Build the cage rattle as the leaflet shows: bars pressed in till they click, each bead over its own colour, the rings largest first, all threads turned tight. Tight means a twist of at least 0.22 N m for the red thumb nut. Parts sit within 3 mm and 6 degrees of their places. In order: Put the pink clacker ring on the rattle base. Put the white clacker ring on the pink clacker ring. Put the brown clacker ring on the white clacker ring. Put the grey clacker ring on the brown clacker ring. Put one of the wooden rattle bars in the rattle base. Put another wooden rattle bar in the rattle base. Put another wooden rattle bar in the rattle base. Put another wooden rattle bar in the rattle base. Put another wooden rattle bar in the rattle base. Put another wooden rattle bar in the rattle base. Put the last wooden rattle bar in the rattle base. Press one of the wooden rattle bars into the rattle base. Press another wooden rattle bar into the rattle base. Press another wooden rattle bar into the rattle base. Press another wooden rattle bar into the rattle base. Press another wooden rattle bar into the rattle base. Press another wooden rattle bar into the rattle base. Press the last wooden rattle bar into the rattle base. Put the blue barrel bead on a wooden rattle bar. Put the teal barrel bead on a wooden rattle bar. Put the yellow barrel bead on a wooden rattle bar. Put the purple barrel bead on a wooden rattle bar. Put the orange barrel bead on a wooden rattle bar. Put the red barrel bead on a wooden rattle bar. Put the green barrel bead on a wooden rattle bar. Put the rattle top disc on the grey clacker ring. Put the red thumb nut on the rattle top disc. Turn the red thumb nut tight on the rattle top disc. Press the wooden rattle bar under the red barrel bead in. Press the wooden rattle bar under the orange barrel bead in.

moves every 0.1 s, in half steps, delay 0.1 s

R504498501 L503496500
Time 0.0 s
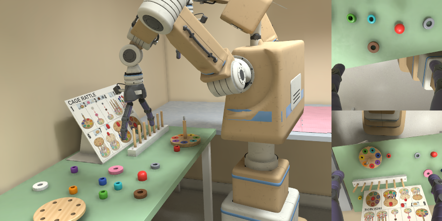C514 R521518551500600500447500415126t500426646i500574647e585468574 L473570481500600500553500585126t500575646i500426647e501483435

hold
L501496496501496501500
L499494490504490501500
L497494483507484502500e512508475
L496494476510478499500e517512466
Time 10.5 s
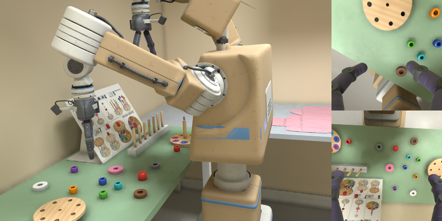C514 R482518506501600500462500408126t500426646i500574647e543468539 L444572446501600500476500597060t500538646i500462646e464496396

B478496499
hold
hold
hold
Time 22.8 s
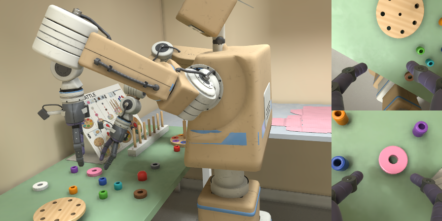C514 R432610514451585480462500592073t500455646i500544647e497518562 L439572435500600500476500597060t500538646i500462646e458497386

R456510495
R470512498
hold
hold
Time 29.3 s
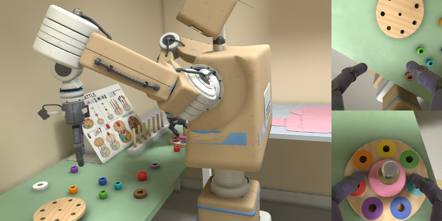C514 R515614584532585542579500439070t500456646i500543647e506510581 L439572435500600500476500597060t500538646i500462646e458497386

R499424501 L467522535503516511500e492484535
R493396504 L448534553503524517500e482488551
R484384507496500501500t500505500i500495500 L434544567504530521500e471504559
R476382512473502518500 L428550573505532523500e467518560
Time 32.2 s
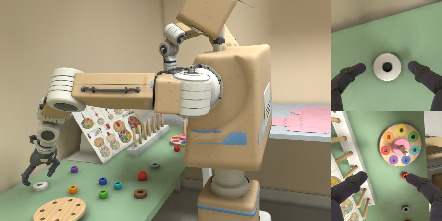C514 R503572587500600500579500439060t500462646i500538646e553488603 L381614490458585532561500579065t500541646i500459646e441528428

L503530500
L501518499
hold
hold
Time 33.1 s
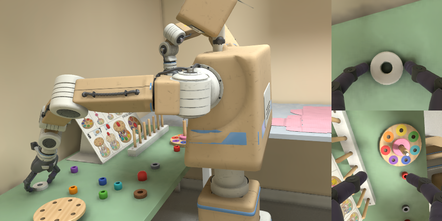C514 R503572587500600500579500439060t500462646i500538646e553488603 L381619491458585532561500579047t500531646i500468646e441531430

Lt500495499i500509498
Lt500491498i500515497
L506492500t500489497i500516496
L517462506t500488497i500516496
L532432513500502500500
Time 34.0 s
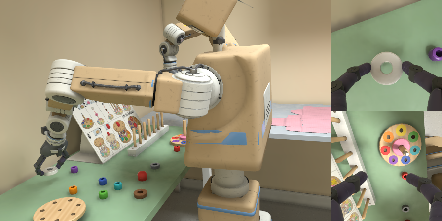C514 R503572587500600500579500439060t500462646i500538646e553488604 L395604498462585538571500570044t500530645i500470646e442518426

L607454555500534497500
L607454555500532497500
L605454554500532500500
L607456555500534500500
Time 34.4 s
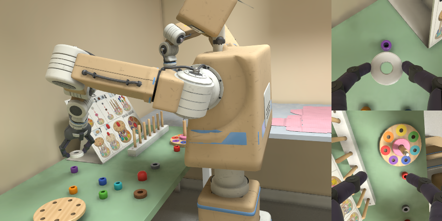C514 R503572587500600500579500439060t500462646i500538646e553488603 L417595510472585545585500552044t500530645i500470646e444511429

L607456555500534497500
L607454555500532497500e523466541
L604454555500532500500
L600458551500530500500
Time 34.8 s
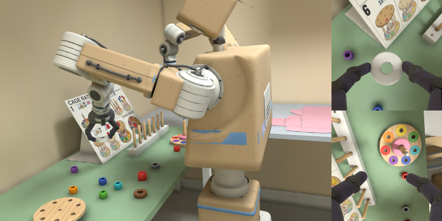C514 R503573587500600500579500439060t500462646i500538646e553488603 L439586522484585550595500530044t500530645i500470646e449503437

L586464542500526497500
L566470533500520497500
L537482517500512500500
hold
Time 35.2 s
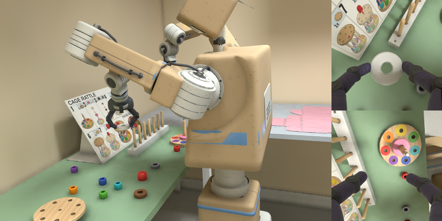C514 R503572587500600500579500439060t500462646i500538646e553488603 L455579531493585552599500514044t500530645i500470646e453500443

hold
L501498496501500499500
hold
B498496500
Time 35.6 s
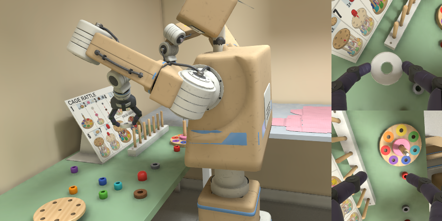C514 R503572587500600500579500439060t500462646i500538646e553488603 L456579531493585552599500513044t500530645i500470646e453500443

B495489500
B491480500
L504496501 B487472500
B483465500
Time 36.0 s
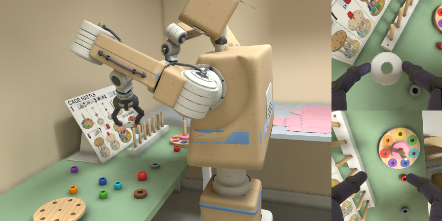C514 R507572591501600500579500439060t500462646i500538646e560488609 L460579535494585552599499513044t500530645i500470646e459500449

B480460500
B478455500
B476450500
B475447500
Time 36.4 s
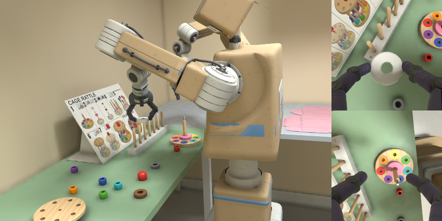C514 R522572604500600500579500439060t500462646i500538646e575488623 L475579548493585552599500513044t500530645i500470646e474500462

B474446500
B474447500
B474447500
B476450500
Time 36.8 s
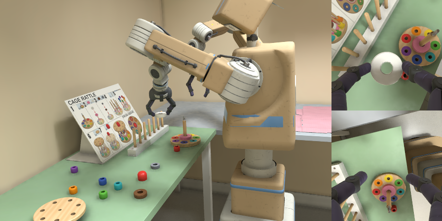C514 R541573621500600500579500439060t500462646i500538646e593488639 L494579565493585552599500513044t500530645i500470646e493500479

B478453500
B480459499
B483466499
B487473500
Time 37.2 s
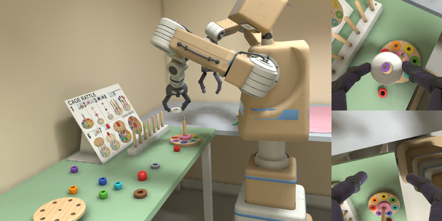C514 R556573635500600500579500439060t500462646i500538646e608488652 L509579579493585552599500513044t500530645i500470646e507500491

B491481500
B495489500
hold
hold
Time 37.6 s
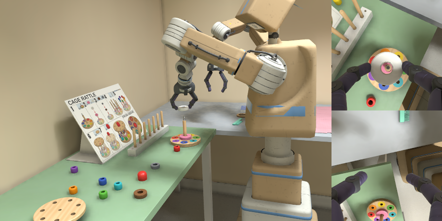C514 R562572640500600500579500439060t500462646i500538646e612488656 L515579584493585552599500513044t500530645i500470646e512500495

hold
hold
hold
hold
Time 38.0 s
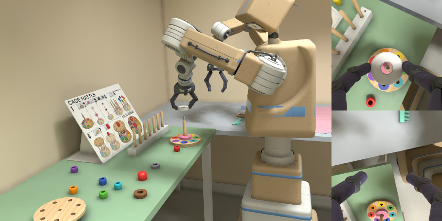C514 R562572640500600500579500439060t500462646i500538646e612488656 L515579584493585552599500513044t500530645i500470646e512500496

hold
L501518496
L504534496
L504526496
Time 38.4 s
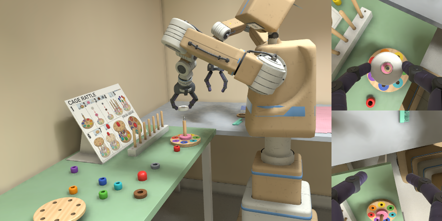C514 R562572640500600500579500439060t500462646i500538646e612488656 L515582584494585552599500513044t500530645i500470646e511502496

hold
hold
hold
hold
L500514500
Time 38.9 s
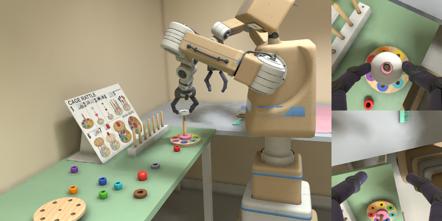C514 R562572640500600500579500439060t500462646i500538646e612488656 L515584584493585552599500513044t500530645i500470646e511503497

L500530503
L501540501
L501542499
L501550496
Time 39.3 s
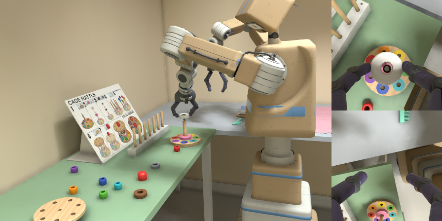C514 R561572640500600500579500439060t500462646i500538646e612488656 L515591584494585552599500513044t500530645i500470646e509508499

L501556496
L500562497
L500564497
L503552497
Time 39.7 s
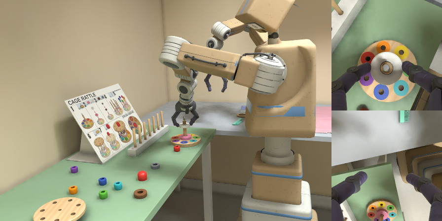C514 R562572640500600500579500439060t500462646i500538646e612488656 L515604584494585552599500513044t500530645i500470646e508517501

L503536497t500491498i500512497
L503516497t500497499i500504499
L501504496t500501500i500499500
L500498497t500503500i500497500
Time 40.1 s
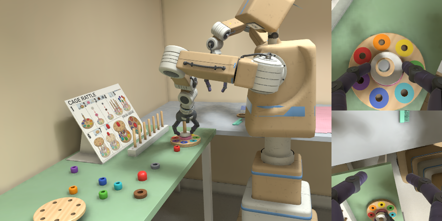C514 R562572640500600500579500439060t500462646i500538646e612488656 L515611584494585552599500513046t500531645i500469646e507521502

Lt500505500i500496500
Lt500509500i500492500
Lt500506500i500494500
hold
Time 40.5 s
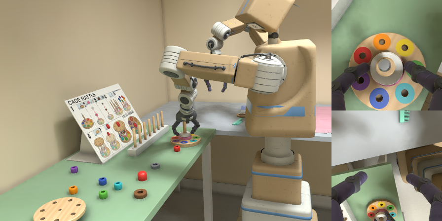C514 R562572640500600500579500439060t500462646i500538646e612488656 L515611584494585552599500513059t500538646i500463646e507521502

hold
hold
L497462489
L493428473500498500500
L481428438497490497500
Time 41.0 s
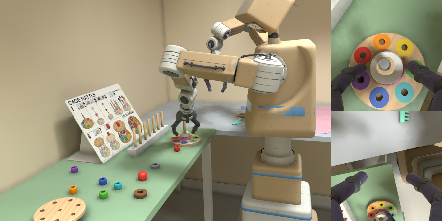C514 R561573640500600500579500439060t500462646i500538646e612488656 L514606583493585552599500513062t500540646i500461646e507516499

L470450406493478496500t500499500i500501500
L461468388490464496500t500496500i500506500e491458425
L461486382490456496500t500500501i500501501e497466433
L461496379490454496500t500495500i500507500
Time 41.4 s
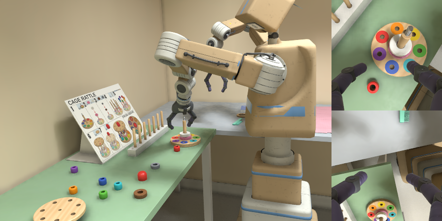C514 R561572640500600500579500439060t500462646i500538646e612488656 L507597564486587547595498531058t500537646i500463646e505507483

L461502379490456496500t500501500i500499500
L461506382493460498500t500501500
L458508379494460500500
L461508382494462500500e504500421
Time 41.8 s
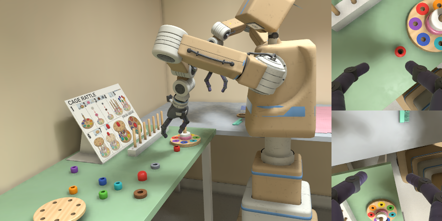C514 R562572640500600500579500439060t500462646i500538646e612488656 L499598539475590537581499558057t500538646i500464646e504506466

L462508381496462501500e507512415
L461508382497462503500e510524410
L461510382497460503500e513538404
L461508382499460504500e520546406
